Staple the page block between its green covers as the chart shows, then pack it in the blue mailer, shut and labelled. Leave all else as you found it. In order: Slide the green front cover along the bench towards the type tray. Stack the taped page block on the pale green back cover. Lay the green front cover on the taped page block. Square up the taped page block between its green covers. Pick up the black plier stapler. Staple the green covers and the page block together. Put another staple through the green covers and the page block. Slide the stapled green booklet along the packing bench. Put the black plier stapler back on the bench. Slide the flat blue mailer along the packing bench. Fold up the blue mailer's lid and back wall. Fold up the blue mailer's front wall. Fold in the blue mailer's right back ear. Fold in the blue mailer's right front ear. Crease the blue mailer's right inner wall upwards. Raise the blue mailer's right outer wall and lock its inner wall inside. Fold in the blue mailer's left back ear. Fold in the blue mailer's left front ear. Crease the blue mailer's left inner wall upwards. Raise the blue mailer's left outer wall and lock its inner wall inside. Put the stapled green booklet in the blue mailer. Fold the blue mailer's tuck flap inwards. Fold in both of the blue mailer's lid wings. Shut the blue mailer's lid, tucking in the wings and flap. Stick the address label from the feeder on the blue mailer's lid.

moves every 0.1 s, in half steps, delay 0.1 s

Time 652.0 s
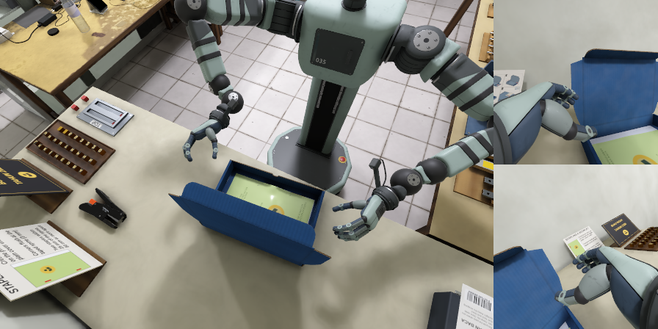C561 R456648340508520402401493491058t513504604i517575606m503575605r489575602e451599437 L545660296412546496518542589058t513496604i518425605m503426606r489425602e656635347

R497500506499500496500 L505486493517472521500
L505486491518472519500e488518496
R502500502500500500500e498508502 L505486493518474519500
L505484495517474521500
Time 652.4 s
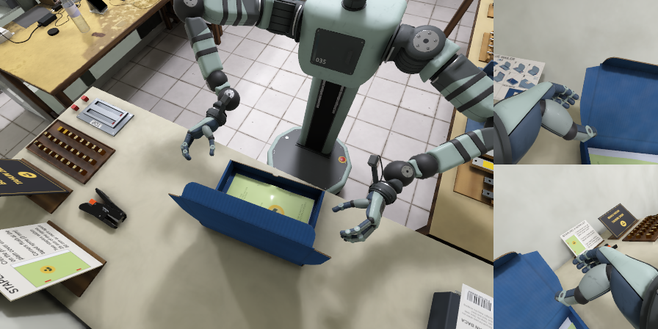C561 R455648341509517402400500490058t513504604i517575606m503575605r489575602e449602442 L546656294408534483494530595058t513496604i518425605m503426606r489425602e655637347

R499500504 L505484497517474521500
L505484495518474519500
L505484493517472521500
L503482492517472521500
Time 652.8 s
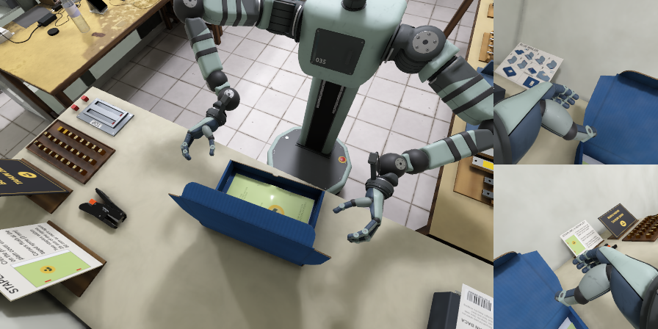C561 R455648341509517402400500490058t513504604i517575606m503575605r489575602e449602442 L547653292408524469472514595058t513496604i518425605m503426606r489425602e653640345

L503486496516478516500
L502490498509488509500
hold
hold
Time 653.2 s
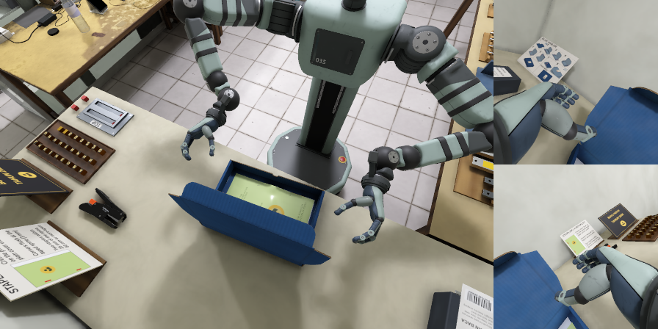C561 R454648341510517402400500490058t513504604i517575606m503575605r489575602e449602442 L548650290411517457457500590058t513496604i518425605m503426606r489425602e649641343

hold
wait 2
R502498500
hold
R502500502
